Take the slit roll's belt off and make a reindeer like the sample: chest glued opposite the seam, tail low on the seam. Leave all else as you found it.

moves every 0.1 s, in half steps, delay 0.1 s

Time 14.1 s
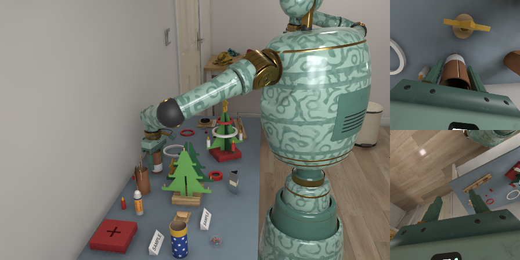C524 R607592673484599507459500409064e684563664 L451675560500600500453500412056e478594498

hold
L502498500500500500497
hold
L500500500500500500497
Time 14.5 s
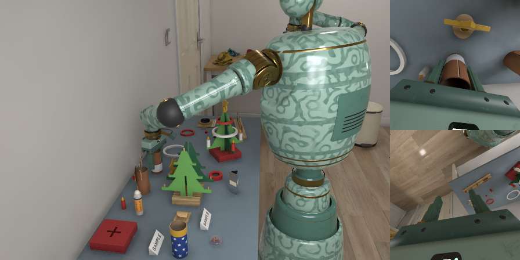C524 R607592673484599507459500409064e684563664 L451675560500600500453500412049e477594498

hold
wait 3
L500470498
L500446498
L500456500
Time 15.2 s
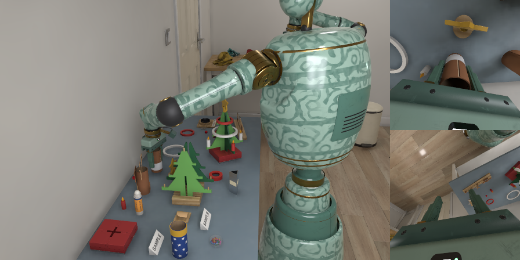C524 R607593673485599507459500409064e684563664 L451671560500600500453500412049e477592498

L502484500
L500498500
hold
hold
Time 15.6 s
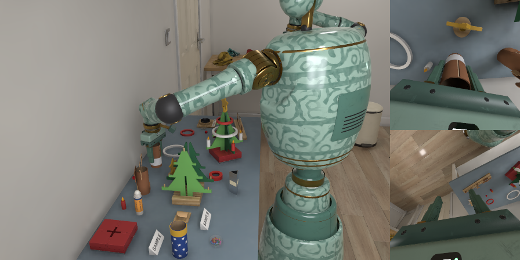C524 R607593673485599507459500409064e684563664 L451667560500600500453500412049e477590497

hold
R476498485497488508500 L515482520504514497500
R446494471492474517500 L530462544507528495500
R424494460487462524500 L543446565509540493500
R411492452486454528500 L551436576511546490500
